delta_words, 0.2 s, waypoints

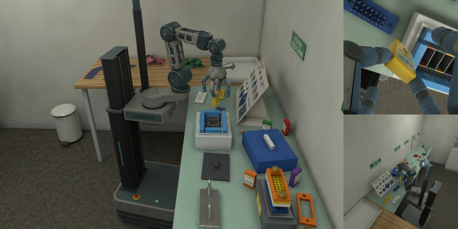R 211 728 1431, 1 100 0, -50 1 -86, 43, tips 0 -31 157, 69 0 159, 0 31 157, -66 0 159. Base. Camera 1789, -3 52 86, 100 5 0

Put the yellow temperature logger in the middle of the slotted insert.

R left 6 up 4 near 26 cw 13 close 15t500508497i500500500m500486495r500500500 B500500500
